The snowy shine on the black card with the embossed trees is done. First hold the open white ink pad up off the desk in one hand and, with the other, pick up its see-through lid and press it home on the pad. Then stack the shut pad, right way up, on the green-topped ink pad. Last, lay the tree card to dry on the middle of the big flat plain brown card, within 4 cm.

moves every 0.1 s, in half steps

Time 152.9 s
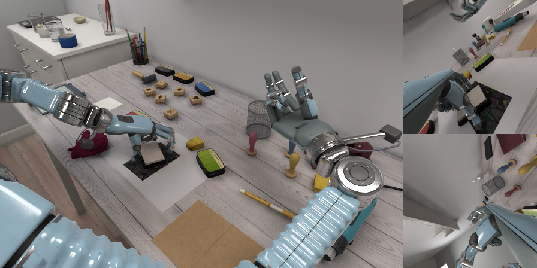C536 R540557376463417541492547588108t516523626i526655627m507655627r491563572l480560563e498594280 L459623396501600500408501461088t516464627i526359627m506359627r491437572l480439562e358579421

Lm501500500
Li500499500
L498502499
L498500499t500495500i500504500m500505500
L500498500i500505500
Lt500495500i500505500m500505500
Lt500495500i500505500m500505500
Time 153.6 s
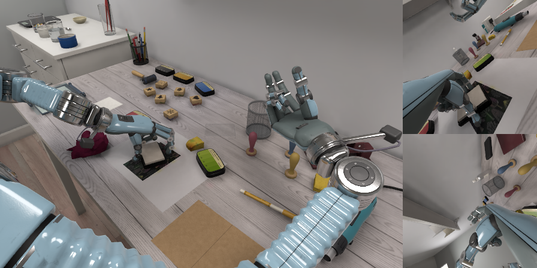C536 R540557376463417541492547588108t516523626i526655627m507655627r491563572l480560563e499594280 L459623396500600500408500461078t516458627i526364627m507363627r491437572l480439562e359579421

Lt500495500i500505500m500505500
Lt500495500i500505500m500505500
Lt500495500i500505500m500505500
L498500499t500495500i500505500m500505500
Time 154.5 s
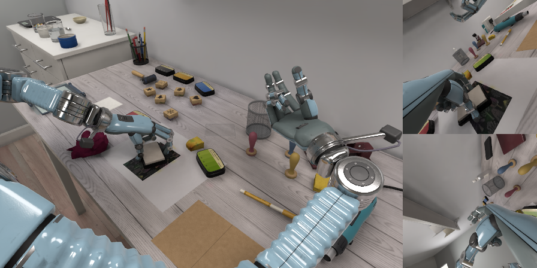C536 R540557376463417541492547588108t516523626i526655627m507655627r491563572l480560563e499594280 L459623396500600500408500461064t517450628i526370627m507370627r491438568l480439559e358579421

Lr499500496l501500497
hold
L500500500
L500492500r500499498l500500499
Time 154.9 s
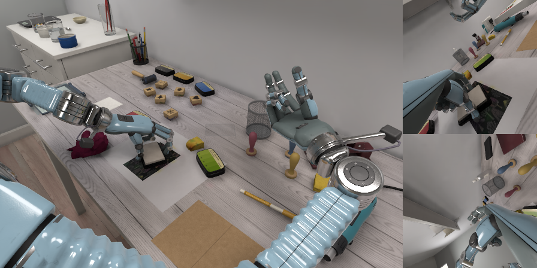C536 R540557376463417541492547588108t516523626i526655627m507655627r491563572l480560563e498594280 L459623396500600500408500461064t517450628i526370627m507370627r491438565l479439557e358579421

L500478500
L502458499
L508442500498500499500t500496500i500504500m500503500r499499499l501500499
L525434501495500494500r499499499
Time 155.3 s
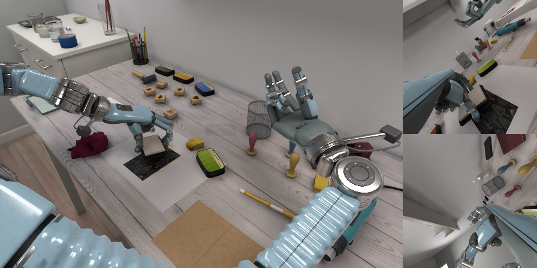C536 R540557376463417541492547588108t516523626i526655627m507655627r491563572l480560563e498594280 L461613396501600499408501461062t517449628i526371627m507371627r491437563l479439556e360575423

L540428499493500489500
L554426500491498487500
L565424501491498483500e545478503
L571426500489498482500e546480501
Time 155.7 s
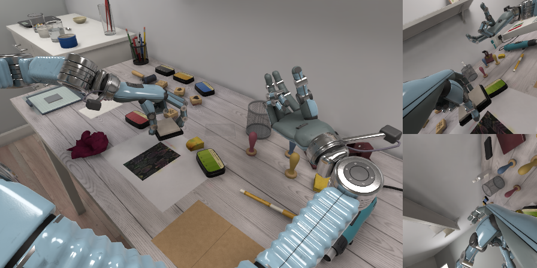C536 R540557376463417541492547588108t516523626i526655627m507655627r491563572l480560563e498594280 L472599396510599493408507460061t517449628i526371627m507371627r490437563l479439555e368569424

L571426500487498481500e547484497
L569424500487496480500e547486495
L569426500489496480500
L571426500489498480500
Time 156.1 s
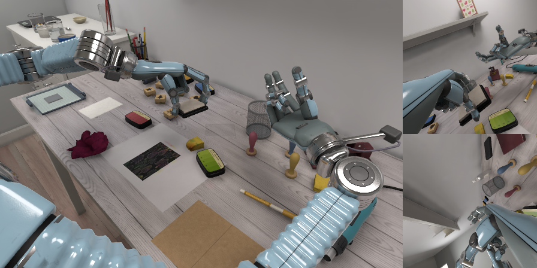C536 R540557376463417541492547588108t516523626i526655627m507655627r491563572l480560563e499594280 L490581396525595483411516457061t517449628i526371627m507371627r490437563l479439555e380566423

L571426498489498480500
L569428500489498482500
R498500501t500501500 L569428500487498481500
R491510510498494499500t500502501i500498501m500498501r499500499l500500499 L569430500489496480500
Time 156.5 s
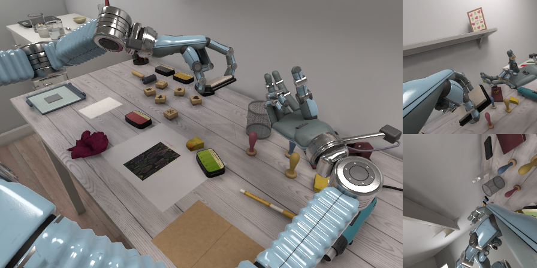C536 R540557376463417541492547588108t516523626i526655627m507655627r491563572l480560563e498594280 L505566395536590476414522455061t516449628i526371627m507371627r490437563l479439555e391562420

R482522520496488499500t500501500i500498500m500498500r499500500 L565438499491496481500e548482479
R467540534494480498500t500502500i500498500m500498500r500500499 L557460496492498485500
R453552546493472496500t500504501i500497501m500497501r500500496l501500497 L546484493495498490500
R450546548493472496500t500500499i500500499m500501500r500501500l501500500 L529504494498498493500
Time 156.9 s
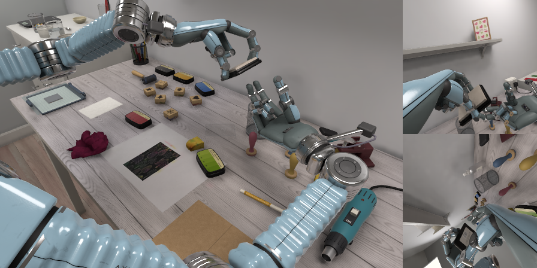C536 R531566384455419538477551583108t516527627i526652628m506652628r491563569l479560561e499594288 L519557394545584471417528451061t516449628i526371627m507371627r490437563l479439555e401559416

R456526541495478496500t500499499i500501499m500501499 L514514494
R467504528497488497500t500498499 L504510495
R481492515498496499500r500500501 L501502498
R493492504
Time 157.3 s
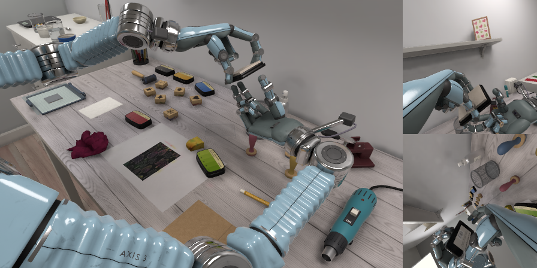C536 R525568390451420535471553580108t516526626i526653627m506653627r491563571l479560563e500593294 L520559393546584471418529451061t516449628i526371627m507371627r490437563l479439555e402561414

hold
R498498499
R498498499
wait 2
R495488503494502498500
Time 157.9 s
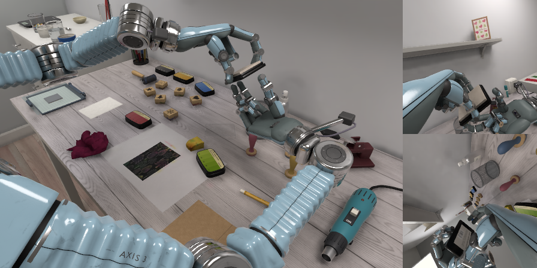C536 R525567389451420536472553580108t516526626i526653627m506653627r491563572l479560563e500593293 L520559393546584471418529451061t516449628i526371627m507371627r490437563l479439555e402561414

R492478506488506498500
R489478507492506500500
R488482505
R493490504
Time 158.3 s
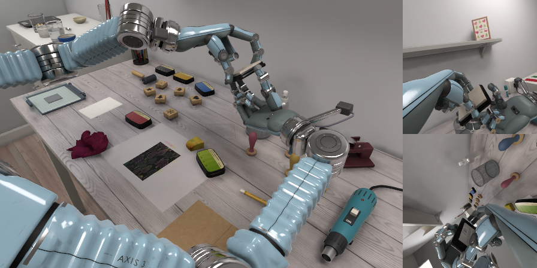C536 R523564391452423541474557578108t516526626i526653627m506653627r491563572l479560563e501592290 L520559393546584471418529451061t516449628i526371627m507371627r490437563l479439555e402561414

hold
hold
R500498500498500499500t500505500i500494500m500494500
hold
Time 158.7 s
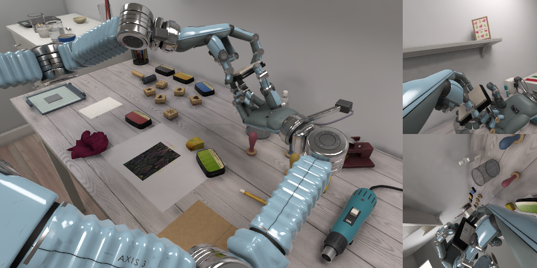C536 R523563391452423542474558577105t516528626i526650627m506650627r491563572l479560563e501592290 L520559393546584471418529451061t517449628i526371627m507371627r490437563l479439555e402561414

R498498499t500504502i500494500m500494500
Rt500503501i500501500m500500501
Rt500504501i500498501m500499501
Rt500504501i500497501m500497501r500500498l501500498
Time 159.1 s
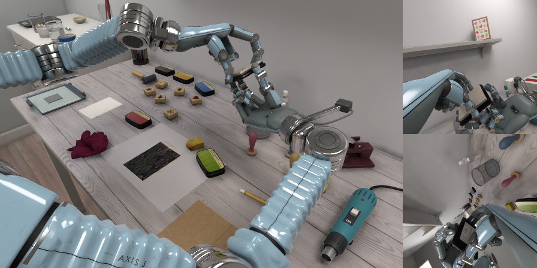C536 R523563391452423542474558577099t516533628i526648627m506649627r491563572l479560563e501592290 L520559393546584471418529451061t517449628i526371627m507371627r490437563l479439555e402561414

Rt500505500i499494502m500494501r500499496l501500496
Rt500505500i499494502m500494501
Rr500500496l501500496
Ri500495501r500500496l501500497
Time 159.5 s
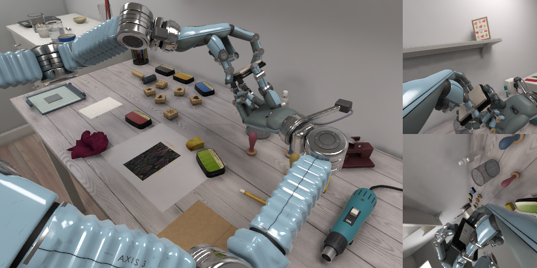C536 R523563392452423542475558577095t516535629i525646628m506646628r491562567l480561559e501592290 L520559393547584471418529451061t517449628i526371627m507371627r490437563l479439555e402561414

Rt500504500r499500496l501500497
Rr499500496l500500497
Rr499500496l500500497
Rr500500496l500500497
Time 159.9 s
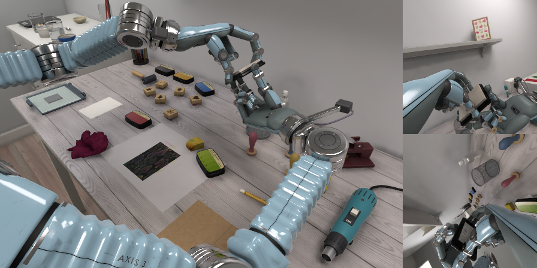C536 R523563391452423542474558577096t516534628i526647627m507647628r491561562l479561554e501592290 L520559393547584471418529451061t517449628i526371627m507371627r490437563l479439555e402561414

Rr500501497l500501497
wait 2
Rr499502499l501501499
R498494501
hold
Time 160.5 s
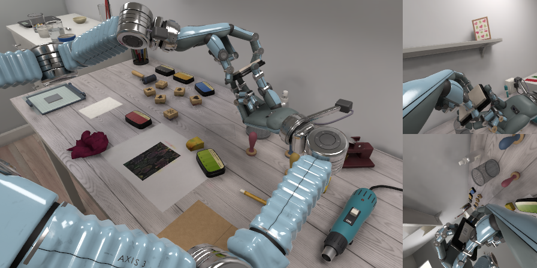C536 R523563391452423542474558577096t516534628i526647627m507647628r490563558l479563551e501592290 L520559393547584471418529451061t517449628i526371627m507371627r490437563l479439555e402561414

Rr499502499l500500499
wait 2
Lt500498500i499502500m500501500
Lt499500500i500500501m500501500l500499500
Lt500502500i500498500m500498500l500499500
Lt500504500i500496500m500496500l500501500
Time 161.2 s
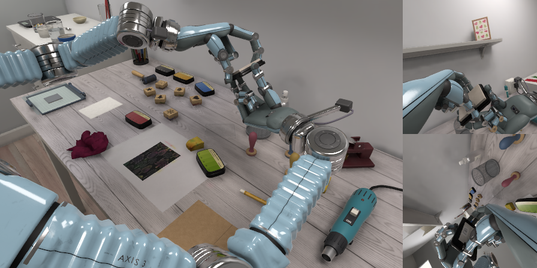C536 R523563391452423542474558577096t516535628i526647627m507647628r490565557l478563551e501592290 L520558393547584471418529451063t517450628i526370627m507370627r490437563l478438555e402561414

Lt500510500i500491500m500491500r500500502l501501501
R498498499 Lt500510499i500492500m500493500r500500503l502501504
Lt500506499i500496500m500497500r500499504l502501504
Lt500501500i500501500r500499504l501501504
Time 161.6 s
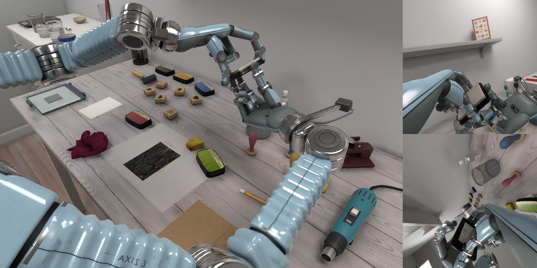C536 R523562391452423542474558577096t516534628i526647627m507647628r490565557l478563551e501592290 L520559393546584471418529451081t517459627i526361627m507362627r491437567l479439559e402561414

Lr500500503l501500503
Lr500500503
Ll501500502
Lr500500502
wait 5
L493490502t500504499i500496500m500496500
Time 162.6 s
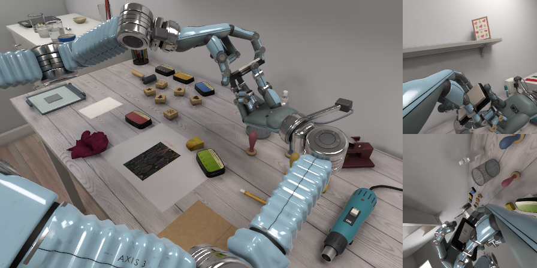C536 R523563391452423542474558577096t516534628i526647627m507647628r490565557l478563551e501592290 L520559393546584471418529451080t517459628i526363627m507363627r491437571l479440563e402561414

L488480507
L479470515499498502500
L472470523499496502500
R504496493502504501500 L471490535498488506500
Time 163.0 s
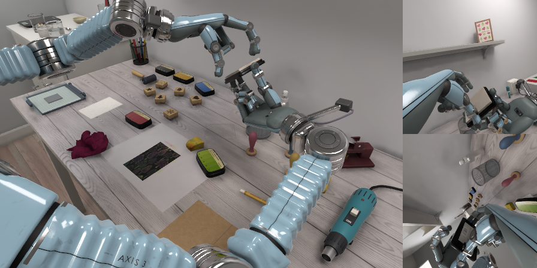C536 R523563391452423542474558577096t516534628i526647627m507647628r490565557l478563551e501592290 L516554396546584472418528450086t517462627i526359627m507359627r491437571l479440563e399558417

R515490486504506501500 L473518548499478510500
R526484475506508500500 L475544555500468515500
R536478465508512500500 L476564560499464518500e500506500
R541474460510516503500 L483574551499462518500e511506493
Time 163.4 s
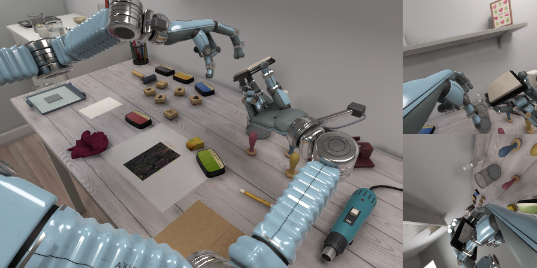C536 R528559386455421542480555581096t516534628i526647627m507647628r490565557l478563551e501592287 L510562408543588480429519433086t517462627i526359627m507359627r491437571l479440563e397559418

R544472459510516503500 L492576541501460519500
R544474459510516503500 L499578531501460519500
R541478462508514502500 L503582524501462519500
R529482473506510500500 L504584520501462519500
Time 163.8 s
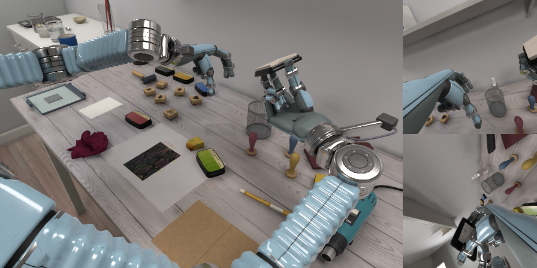C536 R538554377462418542489549586096t516534628i526647627m507647628r490565557l478563551e500592282 L509580417534594491449510415086t517462627i526359627m507359627r491437571l479440563e404562412

R520486483506508500500 L505582518499460518500
L507582519499460518500e557506448
R501498496 L507582519501462519500e559502442
L507578519501464519500
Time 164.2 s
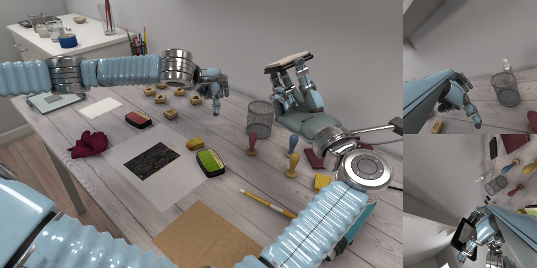C536 R541552375463417541492547588096t516534628i526647627m507647628r490565557l478563551e500592281 L510596421524597498472505404086t517462627i526359627m507359627r491437571l479440563e416565401

L506572516499466516500
L503556511500474513500
L502536509502484507500
R498498501 L501516504501492502500e518490474
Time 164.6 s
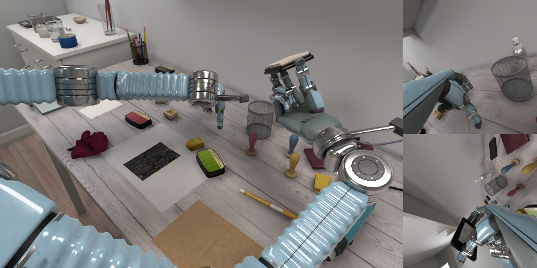C536 R541552375463416541492547588096t516534628i526647627m507647628r490565557l478563551e500592281 L510611425512599502495502400086t517462627i526359627m507359627r491437571l479440563e426565388

hold
hold
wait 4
R500500500
hold
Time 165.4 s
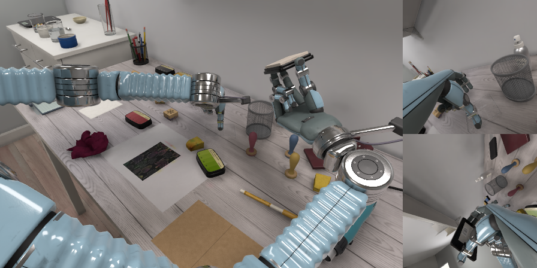C536 R541552375463416541492547588096t516534628i526647627m507647628r490565557l478563551e500592281 L511612425512599502496503400086t517462627i526359627m507359627r491437571l479440563e427564387

R498500499
hold
hold
L500508500t499499500i500502500m499501500
L498518499499500502500t500495501i499504501m499504500r500500498l501500498
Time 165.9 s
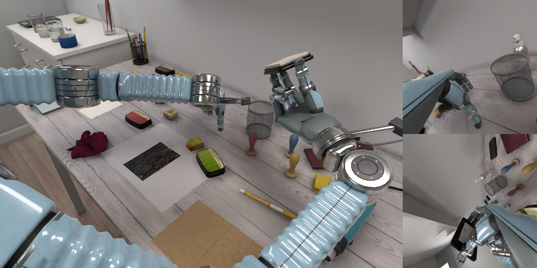C536 R541552375463416541492547588096t516534628i526647627m507647628r490565557l478563551e500592281 L511613425512599502496502400085t516461627i526360627m507359627r491437571l479440563e427564386

L498532499499500504500t500498500i500502500m500501500r499500500l501500500e508500488
L501540498501500504500t500494501i500504501m500504500r500500498l501500498e508498479
L500538500t500501500i500501500m500501500r500500501l501500501e510500482
L498532499m500501500e506502487
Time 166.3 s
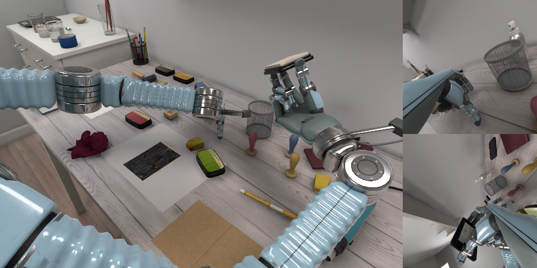C536 R541553375463416541492547588096t516534628i526647627m507647628r490565557l478563551e500592281 L510622425509600502496503400078t516458628i526363628m507363627r491437571l480440562e429564383

L498520499e503502490
L500512500e502500492
Le501500496
hold
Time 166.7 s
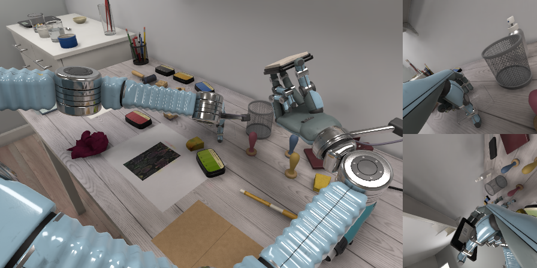C536 R541552375463416541492547588096t516534628i526647627m507647628r490565557l478563551e500592281 L511624425510600502496503400080t516460628i526363628m507363627r491437571l480440563e430564381

hold
Lt500496500i500505500m500505500
L498502499
Lt500495500i500505500m500505500
Lt500495500i500504500m500505500
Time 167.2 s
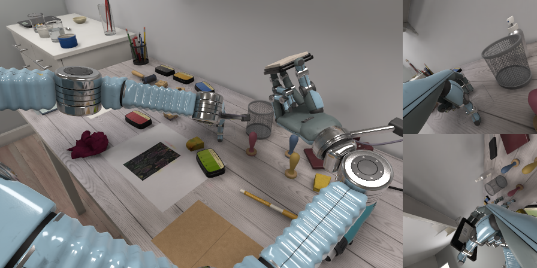C536 R541552375463416541492547588096t516534628i526647627m507647628r490565557l478563551e500592281 L511624425510600502496502400071t516456628i526368627m507367627r491437571l480440563e430564381

Lt500495500
Lt500497500m500502500l500499499
Lt500492500i500506500m500506500r500500497l501500497
Lt500486501i499510501m500510500r500501496l501500496
Lt500488501m500509500r500500496l501500496
Li499510500m500509500r499500496l501500496
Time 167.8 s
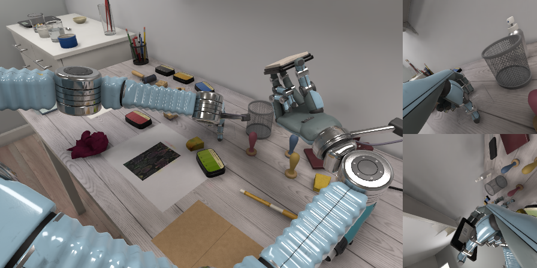C536 R541552375463416541492547588096t516534628i526647627m507647628r490565557l478563551e500592281 L511623425510600502496502400066t516452628i525370628m507370627r491438568l480440559e430564381

Lt500490500i500509500m500508500r499500496l501500497
Li500508500r500500496l501500497
Lm500507500r500500496l500500497
L498500499t501491501i499507500m500506500r500500496l500500497
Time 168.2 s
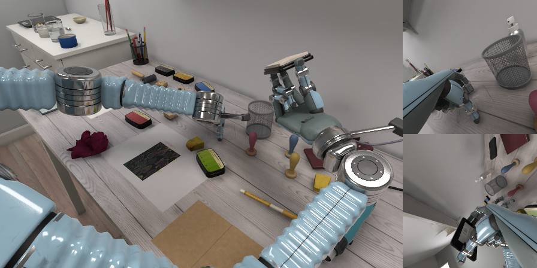C536 R541552375463416541492547588096t516534628i526647627m507647628r490565557l478563551e500592281 L511623425510600502496502400066t516453628i526371628m507370627r491438563l479439555e430564381

L498492499i499506500r499500497l500500497
L498478499t500492501r499499497l500499497
L498456499501502498500t500492500
L498440499499506496500t500491500i500507500r500498499l500499499e484466547
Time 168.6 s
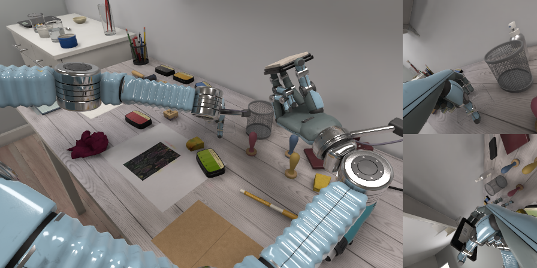C536 R541552375463416541492547588096t516534628i526647627m507647628r490565557l478563551e500592281 L510619425510599502495503400066t516453628i525370628m507370627r490438559l478438551e428562385

L495428496498514491500t501490500m500507500r500498499
L492422491498522487500
L488420490495528482500t501491501m500506500
L489418488494532479500t500492501i499506500r499499499
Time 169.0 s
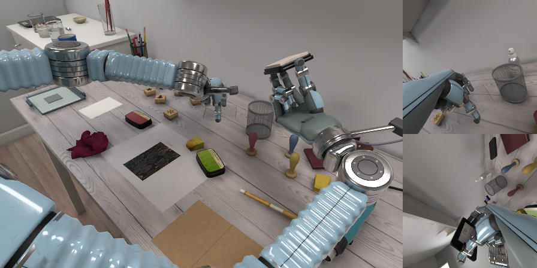C536 R541552375463416541492547588096t516534628i526647627m507647628r490565557l478563551e500592281 L510602423520598499481503402066t516453628i526371628m507370627r491436558l478438551e418555402

L488418486496536478500t500493501m500505500e428470572
L488418486497536476500t500493500e427472564
L487416488495536475500t501491500m500506499e430478554
R498500501 L489418488494536477500t501490500i499507500m499507499e430482546
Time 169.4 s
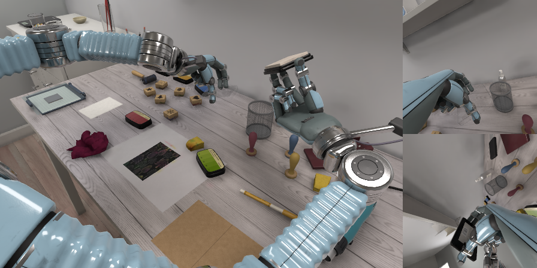C536 R541552375463416541492547588096t516534628i526647627m507647628r490565557l478563551e500592281 L508584420535593489456506410066t516453628i526371628m507370627r490435557l478438551e403549415

R494502505498498501500 L489418486494536477500e434484539
R486506511496496501500 L490420484495536475500t500492501i500506500m500506500e438488532
R478510518496492499500 L496424478497536476500m500505500
R469514526494490498500 L505430468497536476500t500493500i500505500
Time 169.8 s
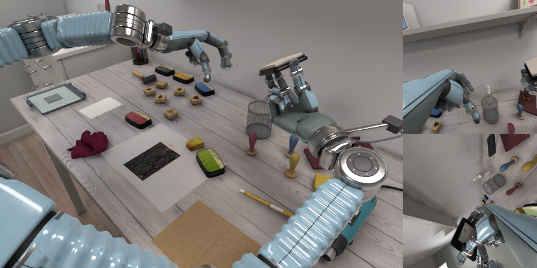C536 R539554377462417541489548587096t516534628i526647627m507647628r490565557l478563551e500592282 L507569416545587477438512423066t516453628i525371627m507371627r490435557l478438551e390547422

R466518530492490498500 L515440457497534476500t500493500
R466518531492488498500 L523446451495534475500t500492500i499506500
R463518533494486498500e506496516 L526454449496532478500
R463520533492488498500 L525466451497528482500t500493501
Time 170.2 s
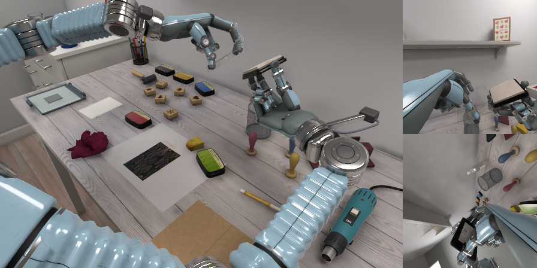C536 R531558385457420542481553583096t516534628i526647627m507647628r490565557l478563551e500592285 L512554404551576461421523443066t516453628i525370627m506370627r490435557l478438551e388548423

R466518530492488498500 L525486459498520487500m500505500
R467516528494488498500 L519502470497512491500i500505501
R475514522494492498500 L513512483i500505500
R483508514496494499500 L509510490t501491500i500507500m500506499
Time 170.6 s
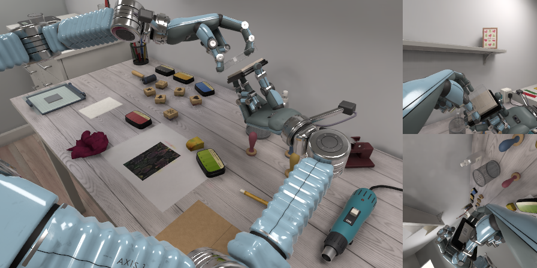C536 R524562391453423542476557578096t516534628i526647627m507647628r490565557l478563551e501592289 L516554397552572454417528451066t516453628i525370628m506370627r490435557l478438551e391551422

R492502506 L504506495501500498500t501490500
hold
Lm500506500
Lt500492500i499506500m500505500
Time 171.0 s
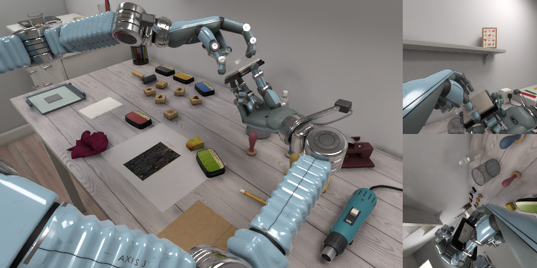C536 R523563392452423542474558578096t516534628i526647627m507647628r490565557l478563551e501592290 L517554397552572454418529451065t516453628i526371627m507370627r490435557l478438551e391552422

L501500498t500493500i500505500
L502502499499502504500t500494500m500504500
L505504497498504506500t500495500e504480499
L506506495e504486499
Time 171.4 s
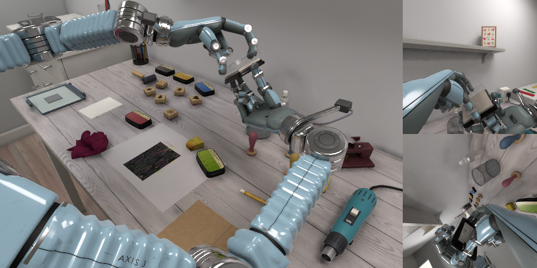C536 R523563391452423542475558578096t516534628i526647627m507647628r490565557l478563551e501592290 L517555396550573453416526452066t516452628i526370627m507370627r490435557l478438551e392550421

L504508495
L504508495
L503508497502500501500
L504508495
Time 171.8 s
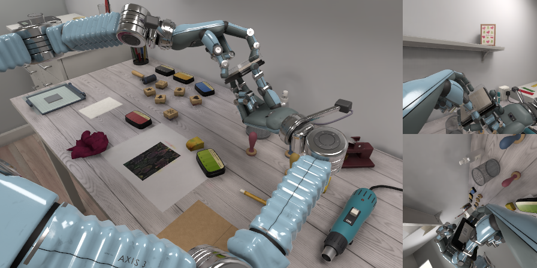C536 R523563391452423542475558578096t516534628i526647627m507647628r490565557l478563551e501592290 L518557395549573453416526452066t516452628i526370627m507370627r490435557l478438551e393550421

L504508495
L503504497
hold
hold
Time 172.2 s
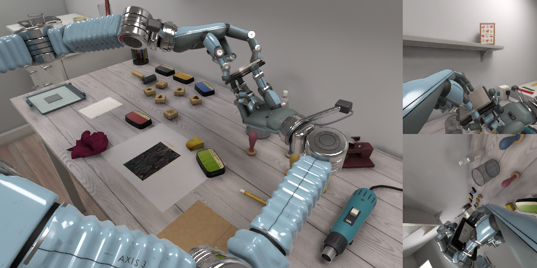C536 R523563391452423542475558578096t516534628i526647627m507647628r490565557l478563551e501592290 L519558395549573453416526453066t516452628i526370627m507370627r490435557l478438551e394551421

L503506497
L506514493
L509518490
L512520489
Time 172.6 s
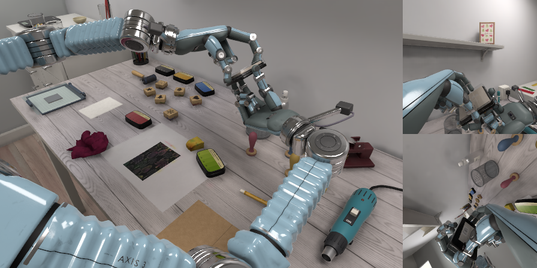C536 R524564391452423542475558577097t516534628i526647627m507647627r490565557l478563551e501592290 L520559394550573454416527452066t516453628i526370627m507370627r490435557l478438551e395552420

L512522487
L511524484
L508522486
L505516489
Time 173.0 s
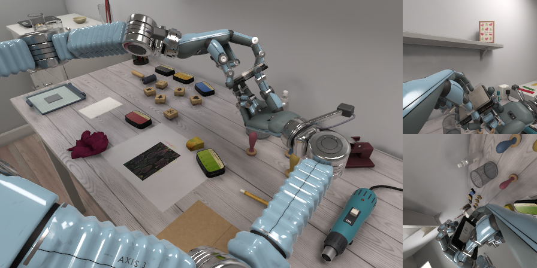C536 R524565391452423543475558577097t517534628i526647627m507647627r490565557l478563551e501592290 L521561394550573454416527452067t516453628i526370627m507370627r490435557l478438551e396554419

L502508492
L497502497
L494496498
L494494500
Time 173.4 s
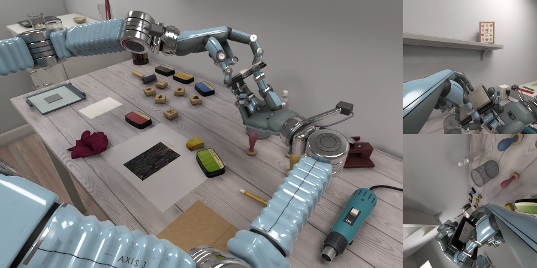C536 R523564391452423542475558577097t517534628i526647627m507647627r490565557l478563551e501592290 L520560394550573453416527452066t516453628i526370627m507370627r490435557l478438551e395553420

L496498499
hold
L501502498
hold
Rt500503501i500496501m500496500
Rt500501500i500499500m500499500
Rt500499501i500501500m500501500
Rt500499499i500503500m500503500
